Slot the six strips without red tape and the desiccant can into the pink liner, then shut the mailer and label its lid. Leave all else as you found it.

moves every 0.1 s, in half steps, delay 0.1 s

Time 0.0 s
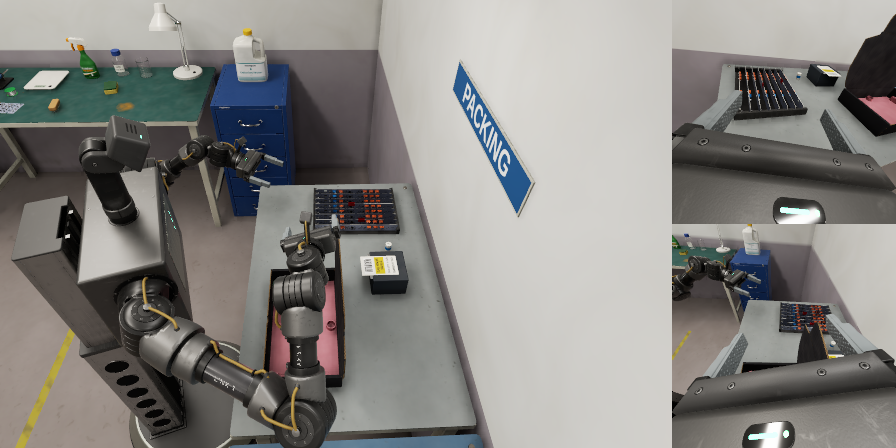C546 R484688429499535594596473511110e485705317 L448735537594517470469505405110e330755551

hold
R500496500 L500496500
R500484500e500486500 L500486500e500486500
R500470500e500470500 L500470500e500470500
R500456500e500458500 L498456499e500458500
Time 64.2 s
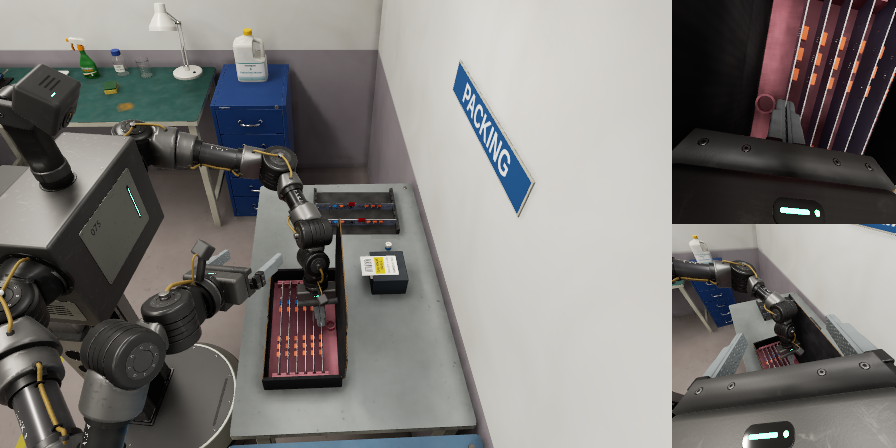C546 R459655375538535586591473470110e414672273 L491768404511594466401510496000e458684481

hold
hold
L499502502500500500513
hold
hold
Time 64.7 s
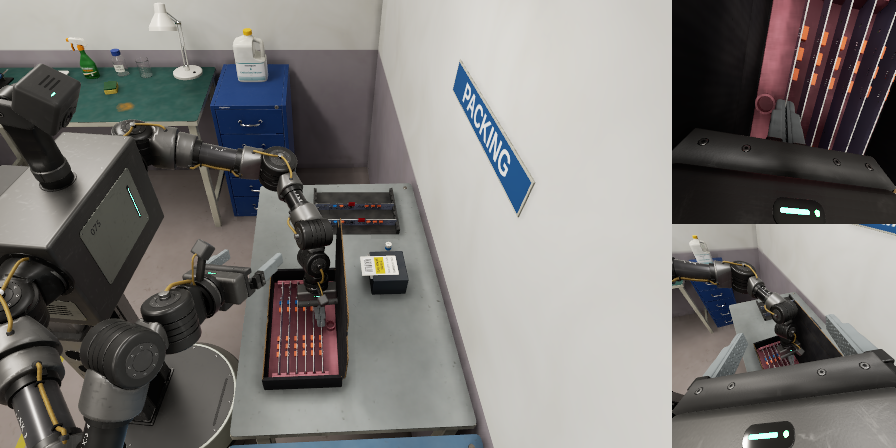C546 R459655375538535586591473470110e414672273 L491768404510594466401509495006e458685480

hold
L498496499
L498478499
L495456502
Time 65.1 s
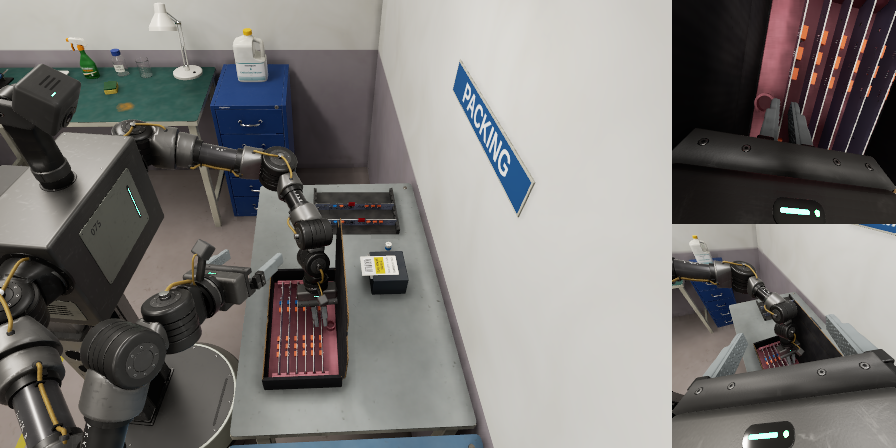C546 R459655375538535586591473470110e414672273 L490768404510594466401509495013e458685480

L492434514498494499500
L486424531498488499500
L481428559494480498500
L476442583492472499505
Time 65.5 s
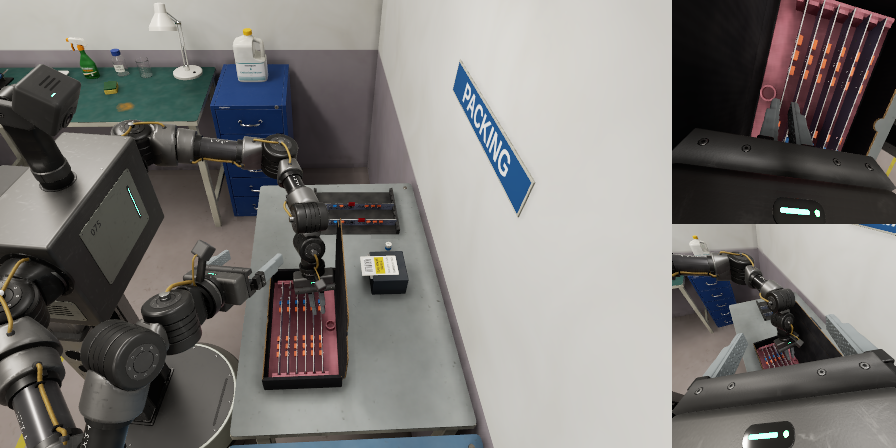C546 R459655374538534586591473470110e414672273 L488752410514593465401510487013e459677491

L479458601492466499500
L483468607493464497504
L488478607493462497500
L492484607493462497504
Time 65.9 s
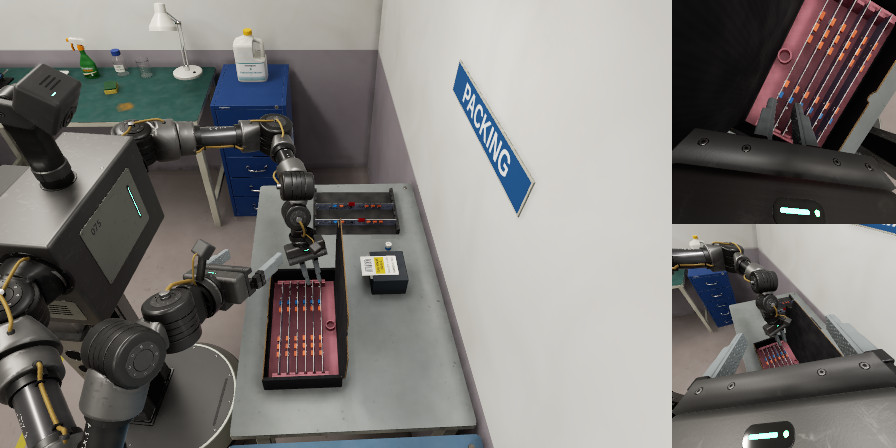C546 R459655375538535586591473470110e414672273 L485745429523591465407511465022e454675509

L502490608492462499500
L512496610492462499506
L528500610492462499500
L541504604492464499505
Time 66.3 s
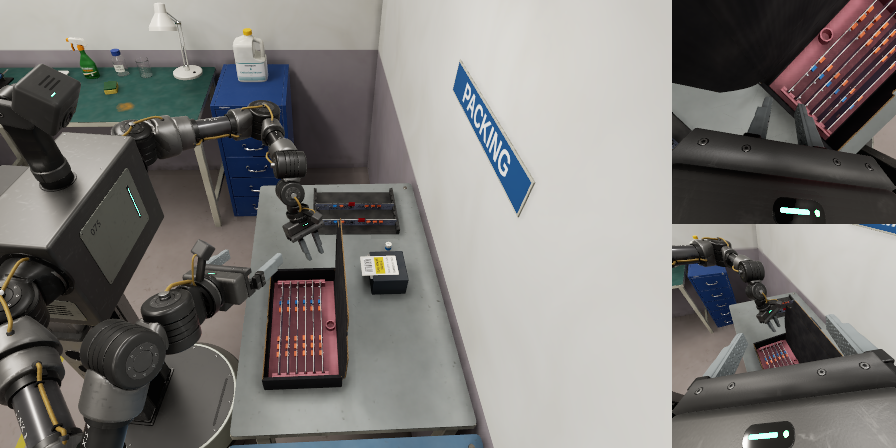C546 R459655375538534586591473470110e414672273 L486744452534588467420509440032e443676530

L558508594493464497500
L569512581493462497505
L581514568493462497500
L587516558493462495500
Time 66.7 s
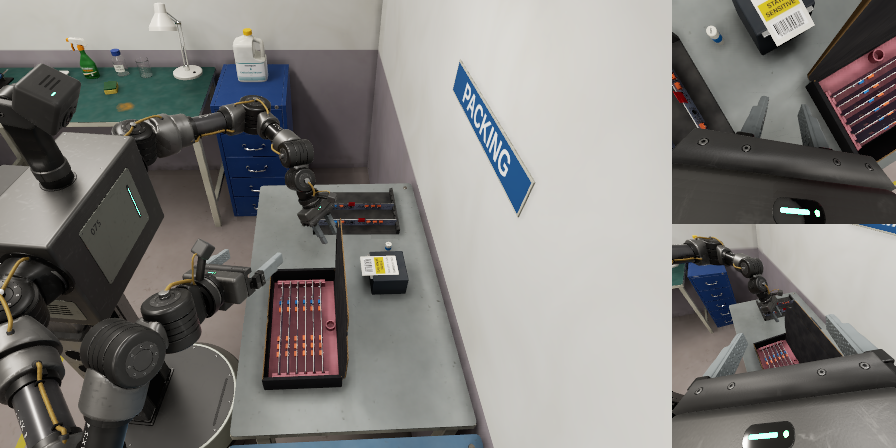C546 R459655375538535586591473470110e414672273 L499745471543586473439505421042e435677540

L592516545494462493500
L591518536492462493500
L595522527493462491500
L599526522495464491500
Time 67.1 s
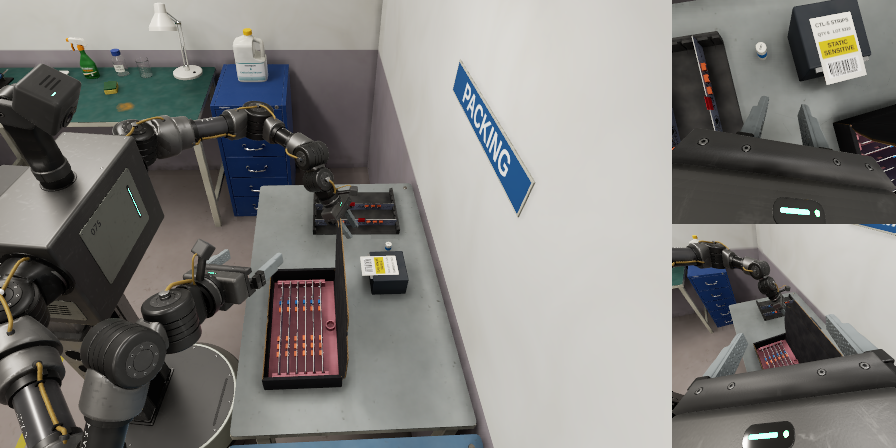C546 R459655375538535586591473470110e414672273 L518749480553583481463502407042e437680537

L598534513495468491500
L592540506495472491500
L570540502498480495500
L544532498
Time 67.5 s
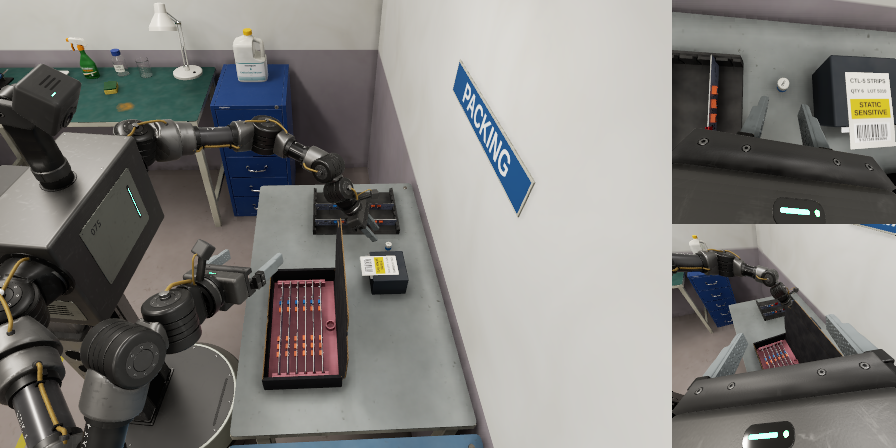C546 R459655375538535586591473470110e414672273 L538757483560579490485500401042e444686525

L519518497501498498500
L506504496
hold
hold
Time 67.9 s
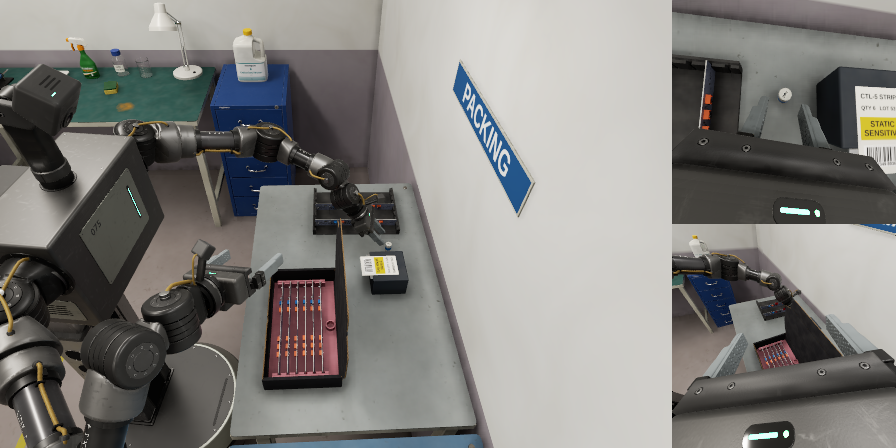C546 R459655375538535586591473470110e414672273 L541760483561579492487500401042e447689519

hold
hold
hold
L501500498
hold
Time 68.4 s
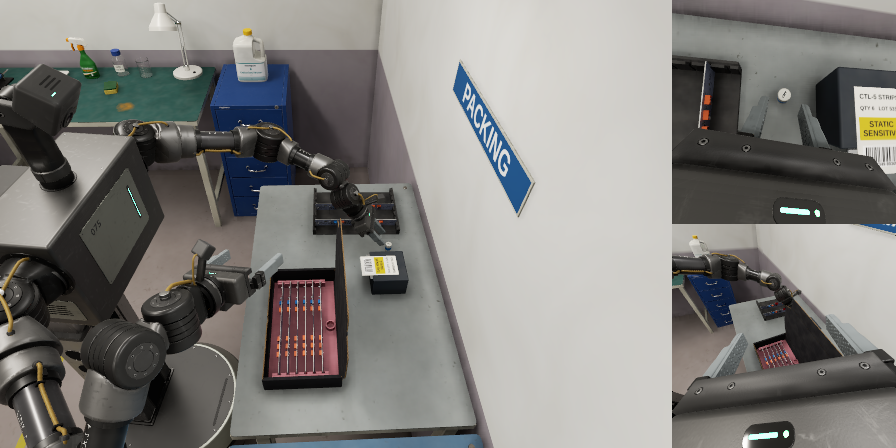C546 R459655375538535586591473470110e414672273 L542760482561579492487500401042e447689519

hold
hold
L507510498
L516522498
L523530496
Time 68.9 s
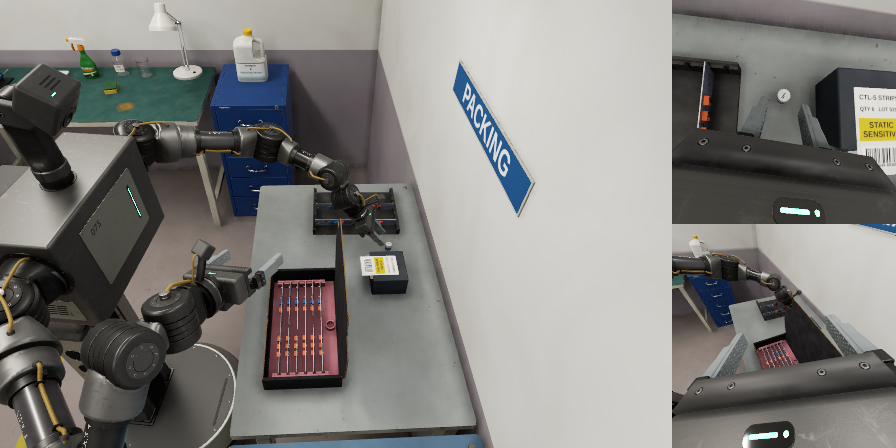C546 R459655375538535586591473470110e414672273 L542760482561579492487500401042e447689518

L525532497
L523530496
L519524497500498500500
L511512500
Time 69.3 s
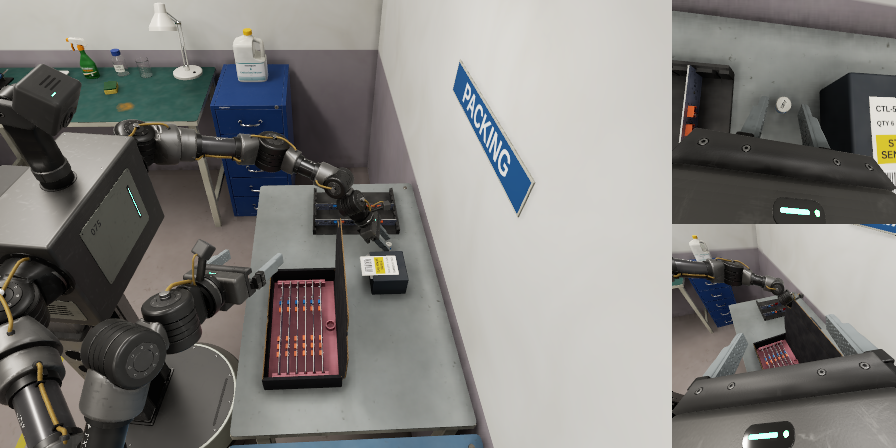C546 R459655375538535586591473470110e414672273 L548768481561579492487500401042e450692508

hold
L499500502
L498500499500500500475
hold
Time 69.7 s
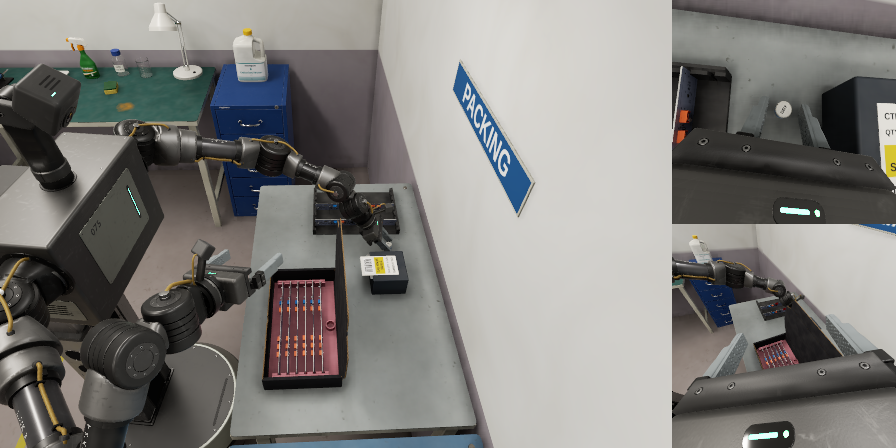C546 R459655375538535586591473470110e414672273 L549769481561579492487500401042e451693507

L500500500
hold
hold
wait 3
L499500502
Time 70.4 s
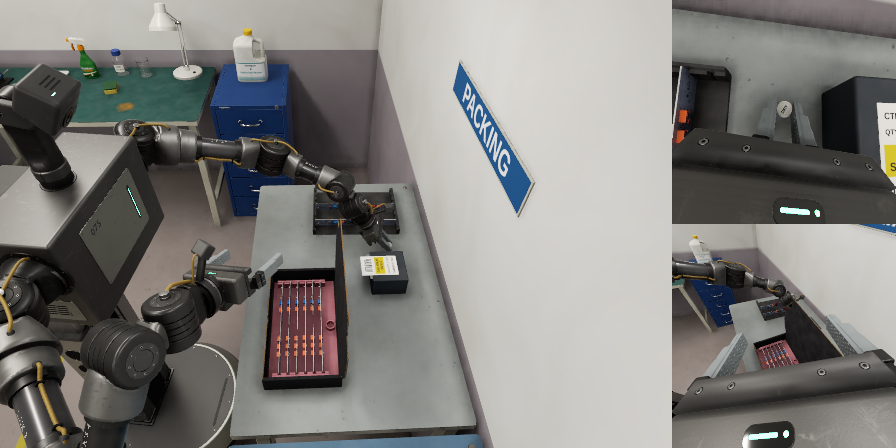C546 R459655375538535586591473470110e414672273 L549769481561579492487500401020e451693507

hold
hold
hold
L499478502
L496452500
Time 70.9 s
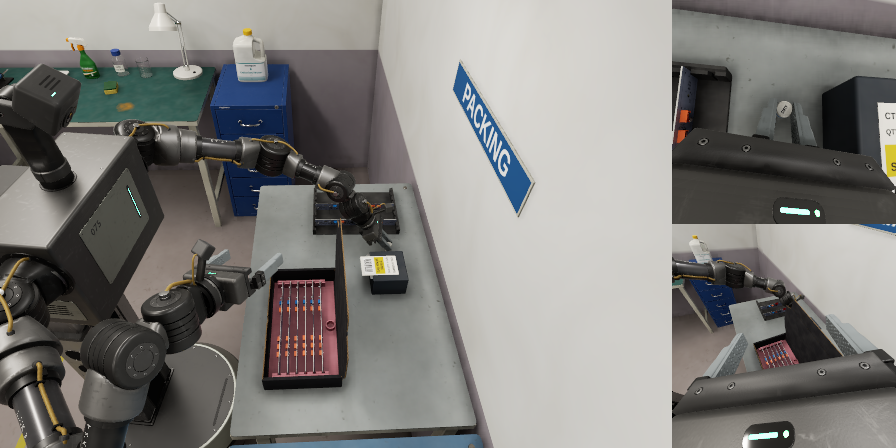C546 R459655375538535586591473470110e414672273 L548769482561579492487500401020e451693507

L482428502
L459420501
L431426501497502501500e467462584
L408440498e457470586
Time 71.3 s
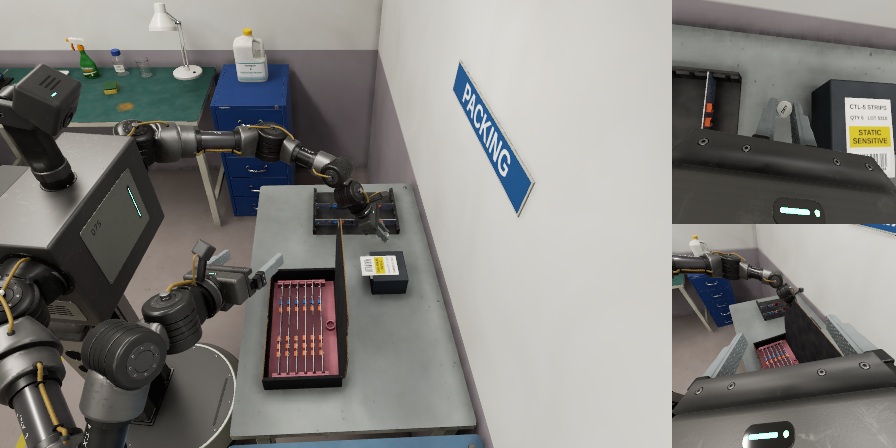C546 R459655375538534586591473470110e414672273 L543754482561579492487500401020e449687517

L392458496499502502500e454478579
L389470488499504502500
L388480479497504503500
L387488470
